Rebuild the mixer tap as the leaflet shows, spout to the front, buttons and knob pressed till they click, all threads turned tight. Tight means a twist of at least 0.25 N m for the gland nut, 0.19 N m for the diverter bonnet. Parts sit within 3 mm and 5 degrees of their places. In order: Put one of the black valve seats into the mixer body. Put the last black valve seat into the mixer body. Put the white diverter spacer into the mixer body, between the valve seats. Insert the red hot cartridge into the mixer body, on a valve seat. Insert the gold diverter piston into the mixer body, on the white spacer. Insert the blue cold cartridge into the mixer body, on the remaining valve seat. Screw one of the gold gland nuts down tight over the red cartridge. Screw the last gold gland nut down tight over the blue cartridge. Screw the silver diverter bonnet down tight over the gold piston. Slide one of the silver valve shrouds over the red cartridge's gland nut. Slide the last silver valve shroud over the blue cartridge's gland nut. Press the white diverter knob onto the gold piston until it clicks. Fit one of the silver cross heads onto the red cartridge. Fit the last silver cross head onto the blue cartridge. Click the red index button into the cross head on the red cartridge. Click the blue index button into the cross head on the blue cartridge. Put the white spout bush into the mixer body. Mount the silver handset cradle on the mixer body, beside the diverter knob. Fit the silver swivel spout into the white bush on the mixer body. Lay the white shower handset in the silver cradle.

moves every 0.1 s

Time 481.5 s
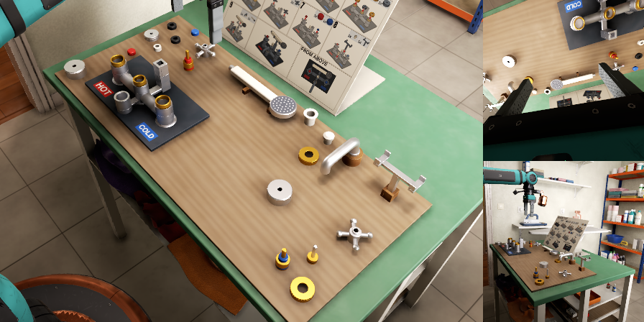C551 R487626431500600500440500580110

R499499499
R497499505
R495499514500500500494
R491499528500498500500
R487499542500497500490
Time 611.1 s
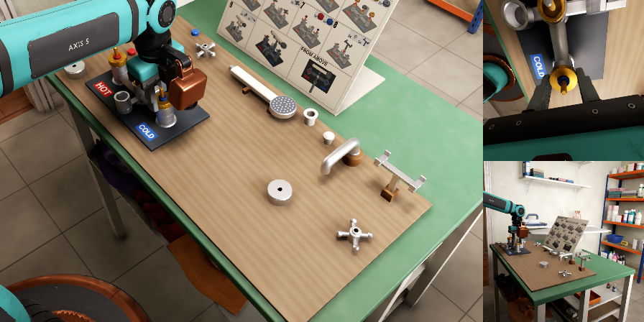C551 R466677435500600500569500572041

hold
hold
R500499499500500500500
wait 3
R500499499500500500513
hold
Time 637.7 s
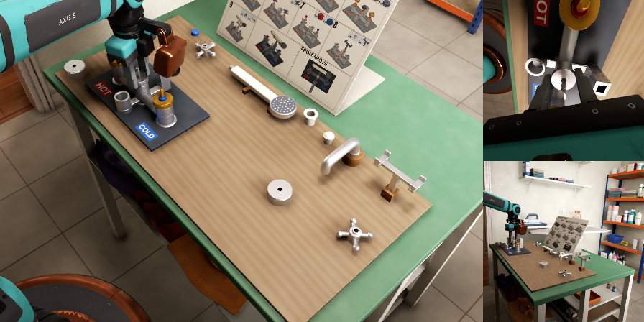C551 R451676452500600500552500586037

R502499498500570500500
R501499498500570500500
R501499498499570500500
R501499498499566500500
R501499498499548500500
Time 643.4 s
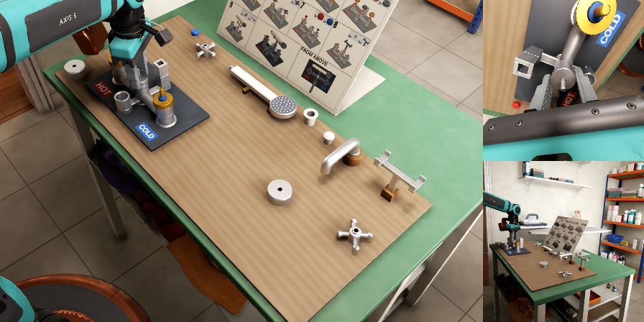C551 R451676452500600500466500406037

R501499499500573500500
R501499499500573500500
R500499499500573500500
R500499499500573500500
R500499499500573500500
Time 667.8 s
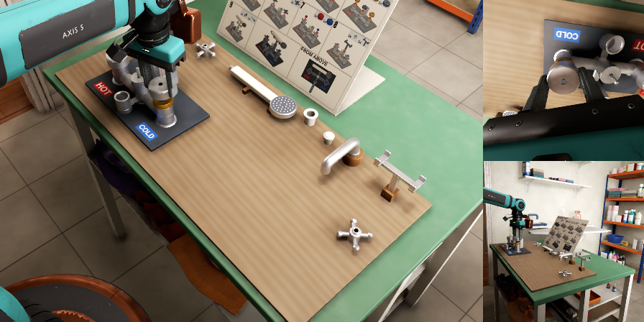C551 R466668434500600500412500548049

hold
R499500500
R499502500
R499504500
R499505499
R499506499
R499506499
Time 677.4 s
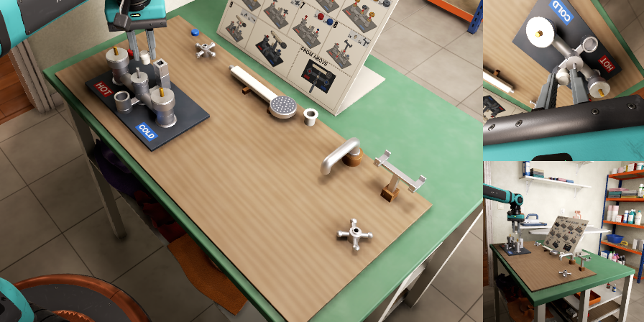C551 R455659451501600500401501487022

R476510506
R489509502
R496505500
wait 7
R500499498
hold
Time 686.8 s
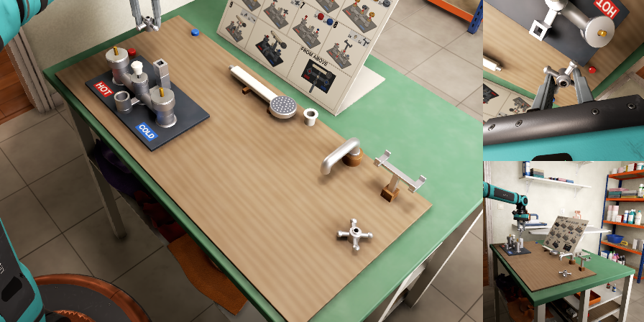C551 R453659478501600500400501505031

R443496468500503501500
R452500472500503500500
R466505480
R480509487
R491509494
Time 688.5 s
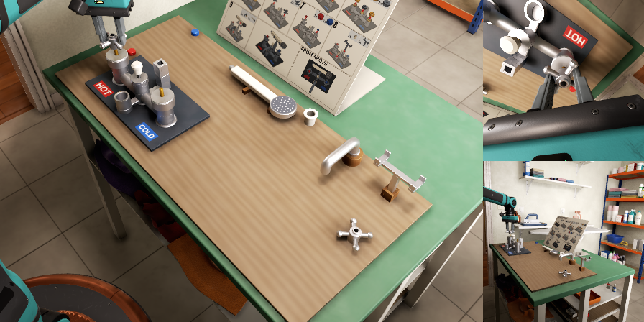C551 R436664469500600500400500509031

R500505498
R500505498
R500505499
R500505499
R500505499
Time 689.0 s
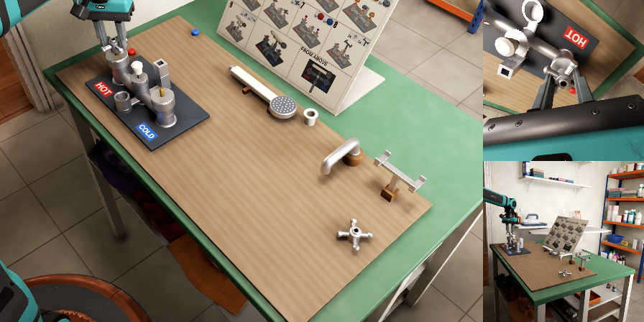C551 R437667469500600500400501509031

R499505499
R499505499
hold
R500501499
R500500498501500500512
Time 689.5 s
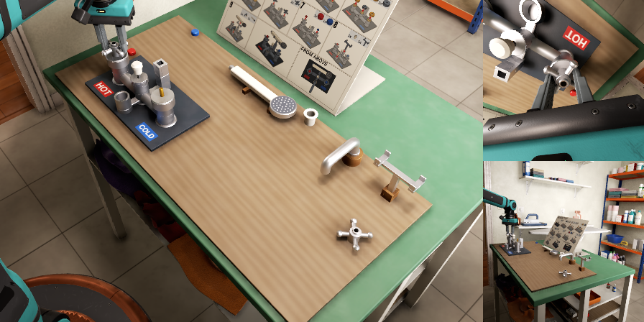C551 R436669469501600500400501509031

hold
hold
hold
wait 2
R500488499
R501477498
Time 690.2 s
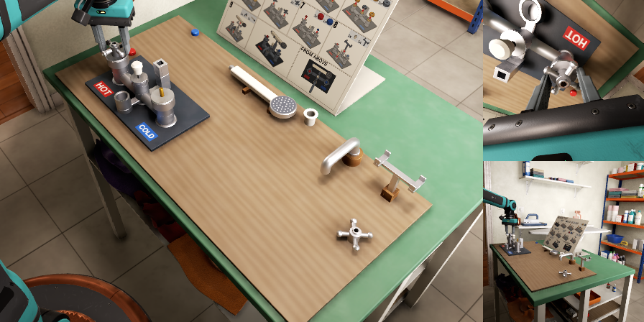C551 R436669469501600500400500509043

R507469493
R515469486
R529476474500499500500
R541484463500497500500
R551492455499494500500
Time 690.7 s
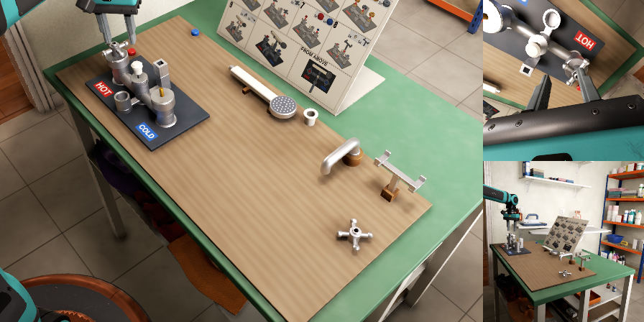C551 R444659462500600500400500508043

R555496451499492500500
R556498450500490500500
R557499450500489500500
R557499449500489500500
R557499449499489499500
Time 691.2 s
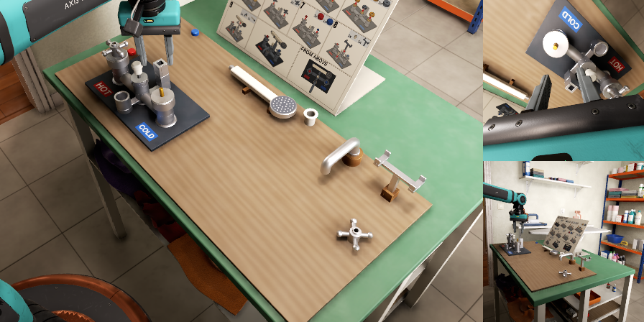C551 R466658442499600501400499495043

R557499449499489499500
R557499449500488499500
R557499450500488499500
R557500450500488499500
R557499450499488499500
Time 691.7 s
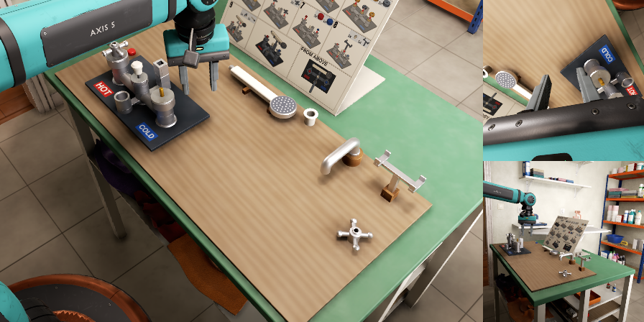C551 R489658422499600501402500479043

R557499450499488499500
R558499450499488499500
R558500450499489499500
R557500449499489499500
R557500449499489499500
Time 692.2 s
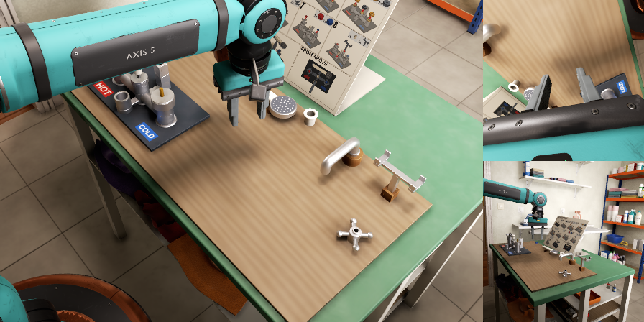C551 R512658402500600501407500463043

R557501450499488499500
R557502450499488499500
R557505450499488500500
R557507451499489500500
R557511451500489500500
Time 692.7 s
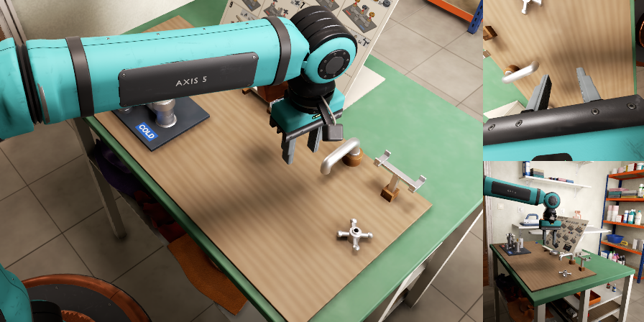C551 R535659381499600500414500448043

R556515452500489499500
R553523453499490499500
R549530457499492499500
R538537467499494499500
R527541477
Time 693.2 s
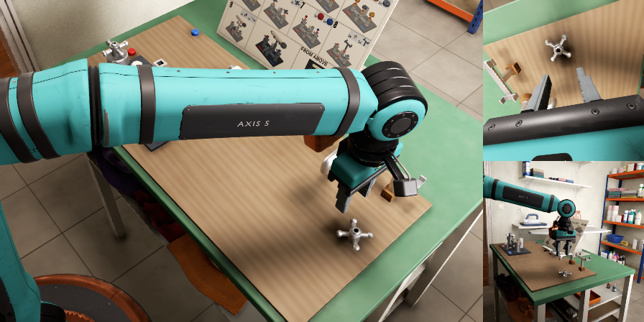C551 R556669363499600501422500438043

R513536488
R505529495
R501516499
hold
R499501500
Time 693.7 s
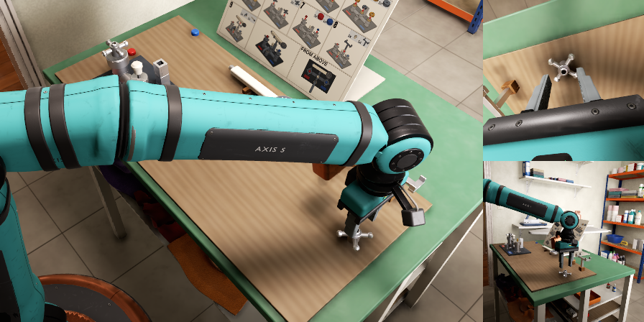C551 R559680360500600500423500437043

hold
hold
R499499500
hold
R498499501
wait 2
R498506501500499500500
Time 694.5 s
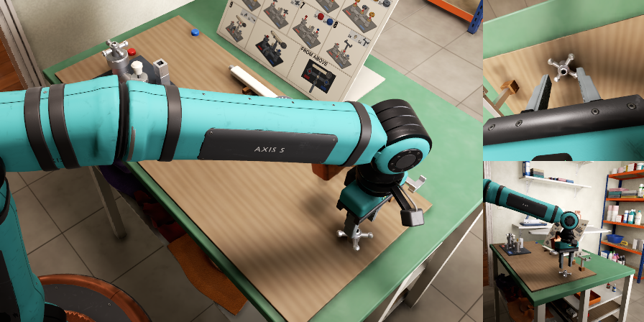C551 R559680360500600500423500437043

R498514501
R498522501500498500500
R499524501
R499521501
R499515501
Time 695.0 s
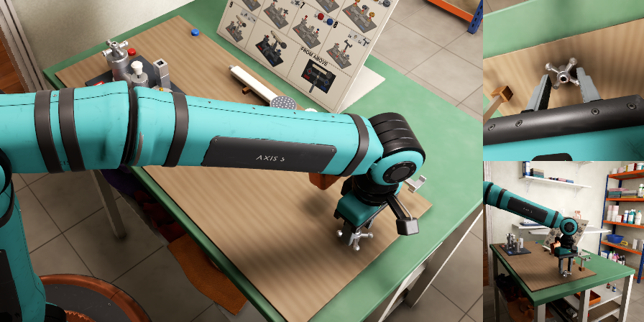C551 R559688360500600500424500435043

hold
R498503500
hold
R499499500500500500477
hold
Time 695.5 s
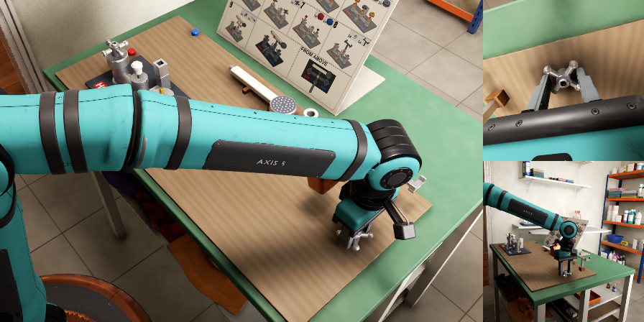C551 R559691360500600500424500435033

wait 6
R498498500
hold
hold
R498487500
R497475502
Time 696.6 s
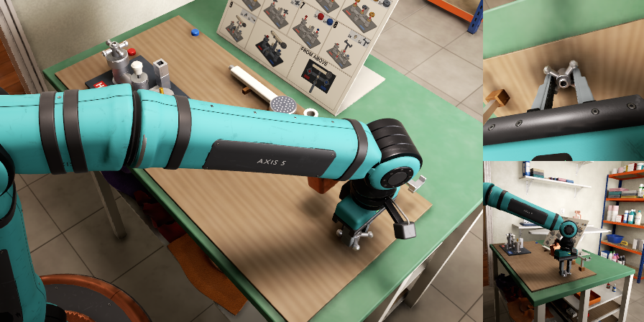C551 R559689360500600500424500435031

R491459507500502500500
R482449513500503500500
R470448523500507500500
R459451530500510500500
R451461537500513500500
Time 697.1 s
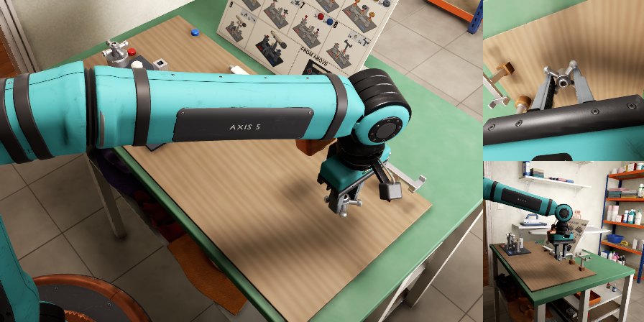C551 R549671368500600500419500442031

R447467540500514500500
R444474542500514500500
R442479543500515500500
R441484544501515500500
R441487545501515500500
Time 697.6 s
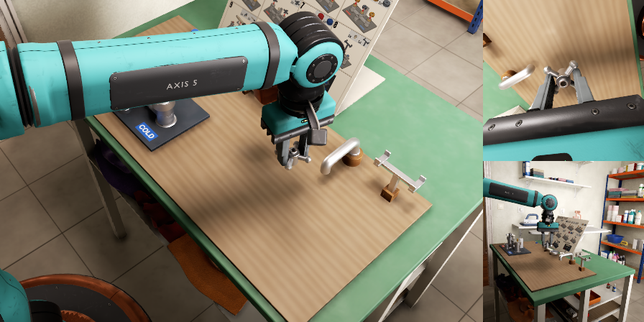C551 R527661386501600499409500460031

R441490545501515501500
R441491545501515501500
R441493545501515501500
R440495545501515500500
R440496545501515500500
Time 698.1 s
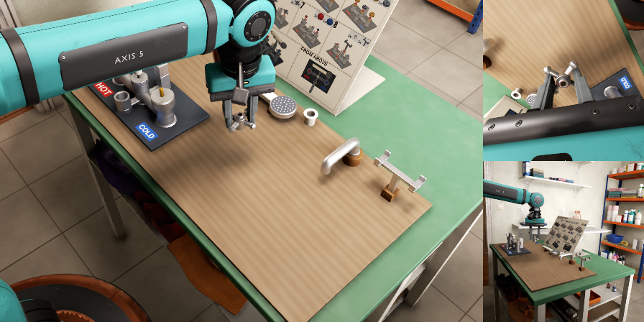C551 R504659404500600499402500480031

R440497545501515500500
R441498545501515501500
R441499545500514501500
R441499544500514501500
R442500543501512501500
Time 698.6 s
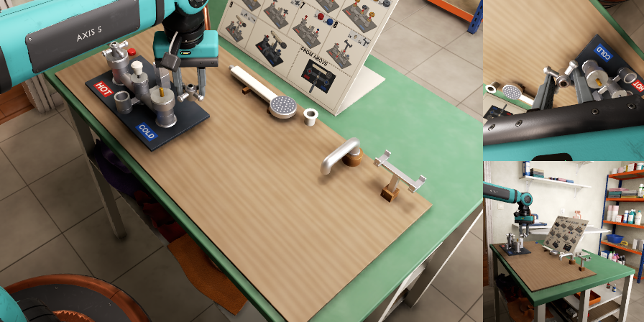C551 R480658423500600499400500500031

R447501539501510500500
R455503534
R468507524501504501500
R481511515
R491510506
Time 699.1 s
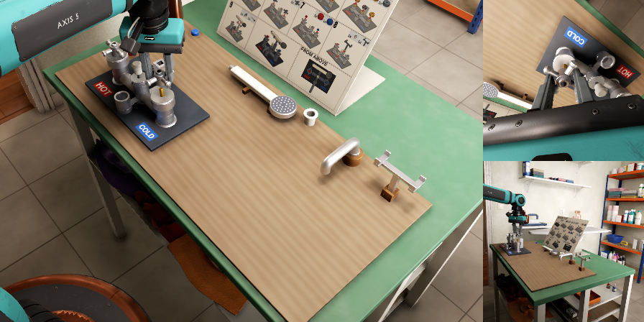C551 R466661434500600500400500508031

R496506502500500500500
hold
hold
hold
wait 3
R501499498
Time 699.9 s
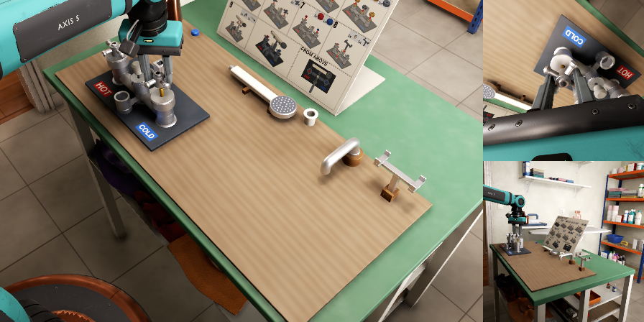C551 R465662435500600500400500508031

hold
hold
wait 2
R499500499500501500500
R499502499500502500500
R499504500
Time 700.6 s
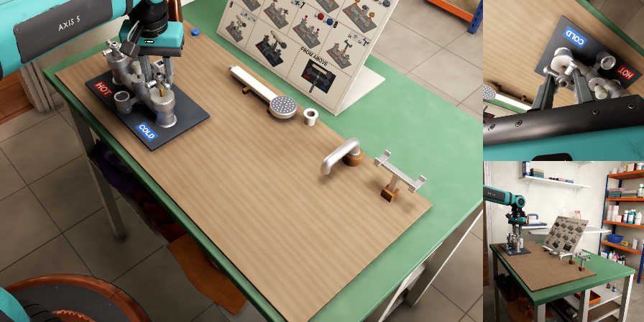C551 R466662434500600500400500509031

R500505500500502500500
R500505500
R500505499
R499505499
R499506499
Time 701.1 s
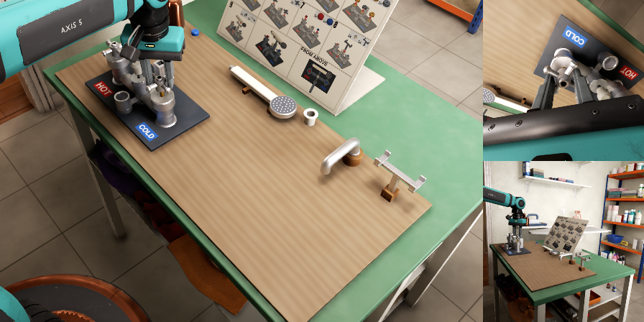C551 R466665435500600500401500510031

R499506499
R500506499
R500505499
R500505499
R499505499
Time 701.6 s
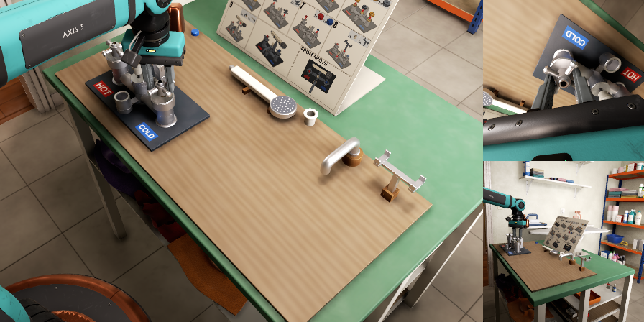C551 R466668435500600499401500510031

R499504499
hold
R500501499
R500500499500500500512
hold
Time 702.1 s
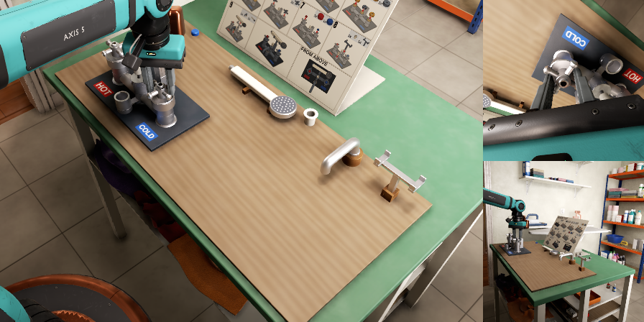C551 R466669435500600500401500510043

hold
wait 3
R499489499
R499480500
R497469504501499500500
R494465511501498500500
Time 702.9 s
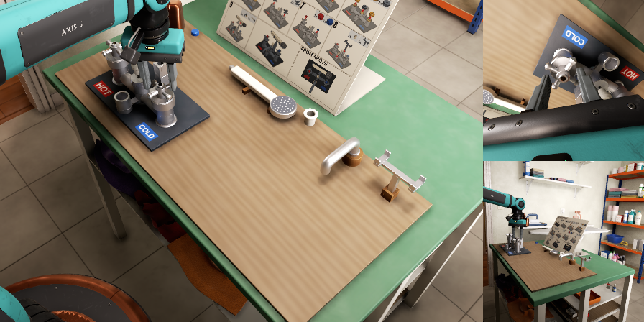C551 R465665435500600500401500510043

R488469524500493500500
R482476536500488500500
R479486545500482500500
R477493548500479500497
R476497548500477500500
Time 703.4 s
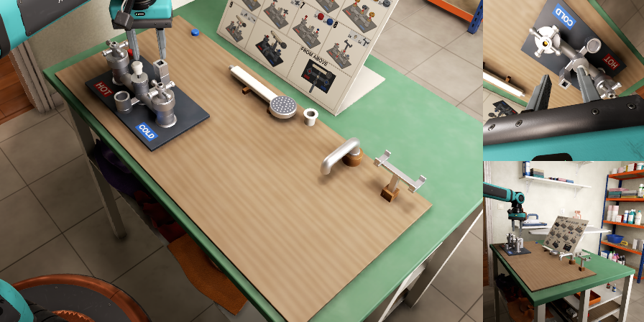C551 R459656449500600500400500493043

R476500547500477501500
R477502547501477501500
R477504547501477501500
R477506547501477500500
R477508546500477500500
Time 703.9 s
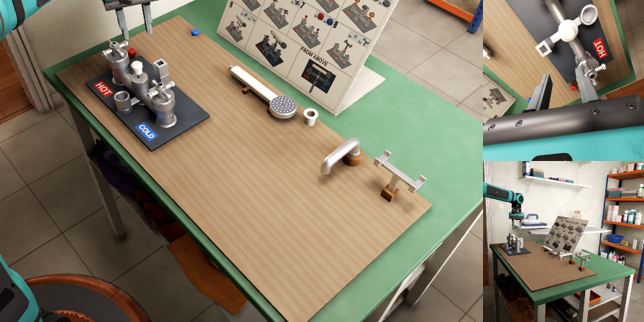C551 R450657469500600500408500461040

R478512545500477500500
R479515544500476501497
R480520542501476501500
R481525540501477501500
R482532535501478500500
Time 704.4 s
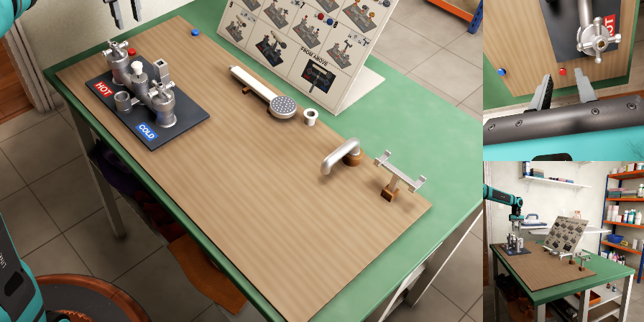C551 R442664487500600500426500433037

R485539530500479500500
R489542521500483500500
R493541513500488500500
R497534505
R499524501
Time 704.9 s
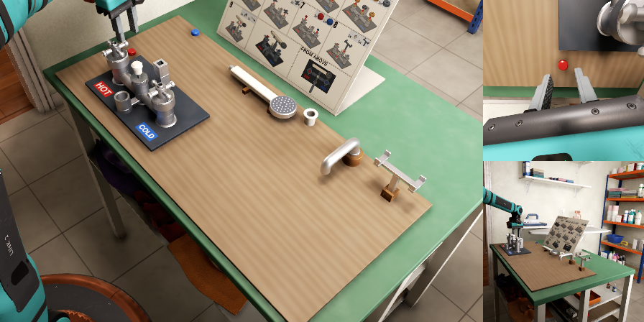C551 R438680496500600499443500418037

R500514499
hold
hold
hold
hold
R500505499
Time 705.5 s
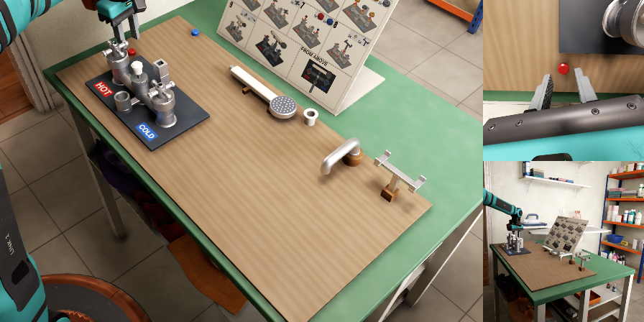C551 R438684497500600499443500418037

R500511499
R500517499
R500518499501500500500
R500515499
R500511499
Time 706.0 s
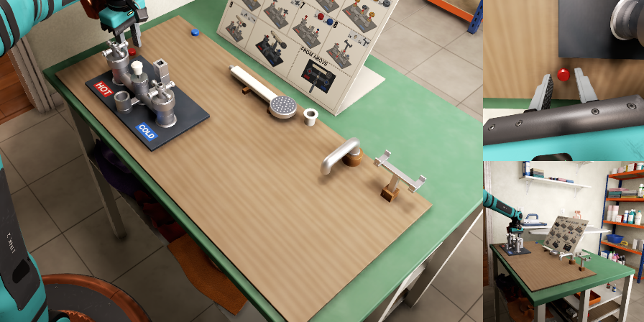C551 R438691497500600500443500418037

hold
hold
hold
R500499498500500500473
hold
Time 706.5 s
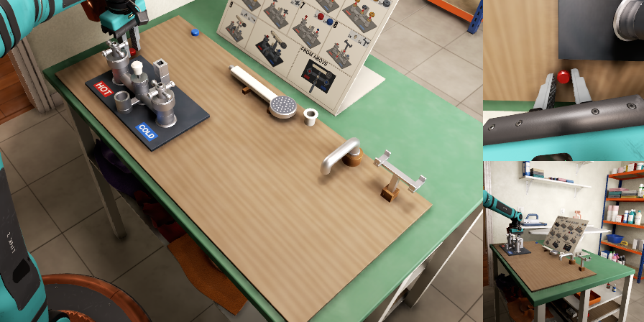C551 R438692497500600500443500418020

hold
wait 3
R499490499
R499479499
R499463497500503500500
R500451494500507500500
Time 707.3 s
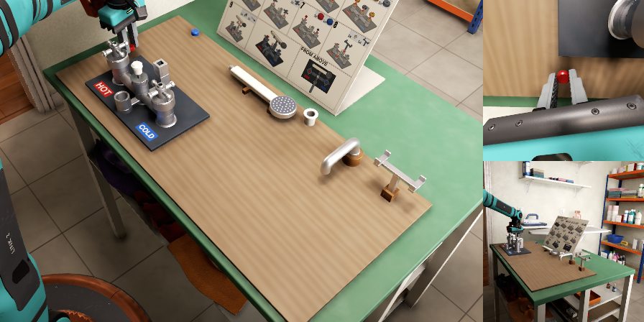C551 R438688496500600500443500418020

R500442489500512500500
R500439482500516500500
R499442471500518500500
R498448461500519500500
R498460452500519500500
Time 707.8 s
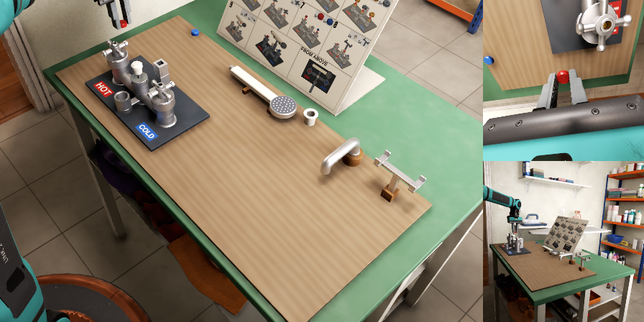C551 R437665489500600500427500432020

R498471448500518500500
R498485450500514500500
R498495457500510500500
R498504470500506500500
R499509483
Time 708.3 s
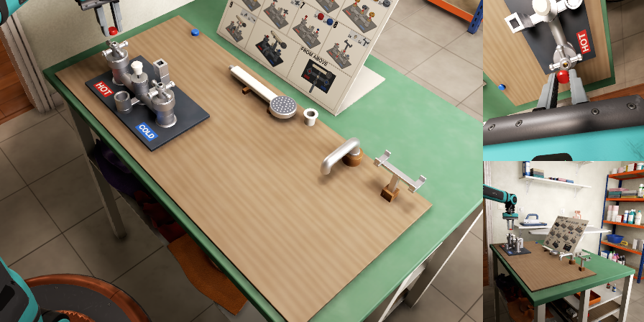C551 R436659470500600501415500447020

R500508492
R500504497
hold
hold
hold
R500500498
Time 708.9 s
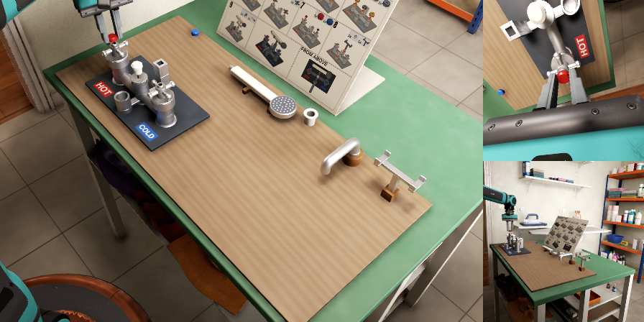C551 R436661469500600500415500448020

R500502498
R500504498
R500505499
R500505499
R500504499
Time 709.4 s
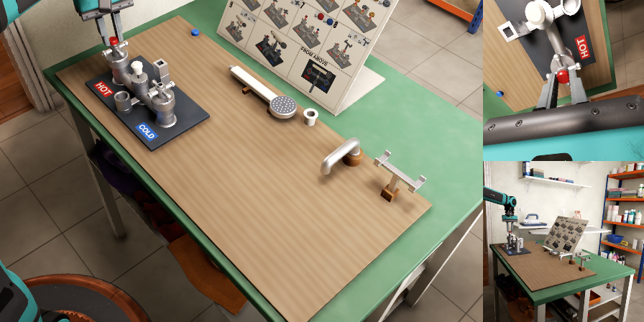C551 R436663469500600500415500448020

R500502499
hold
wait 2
R500501499
R500503499
R500505499
